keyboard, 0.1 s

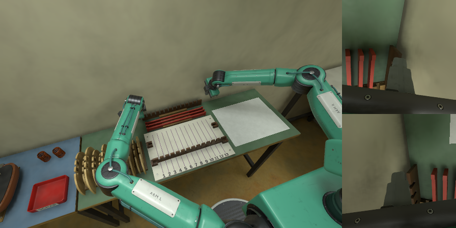R 200 724 794, -14 89 44, 27 47 -84, 0. L -233 738 643, -13 90 42, -27 -44 86, 0. Base. Camera 1646, -4 76 65, 100 5 0

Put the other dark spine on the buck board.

R> a3 f9 w4 L> a4 f6 w6
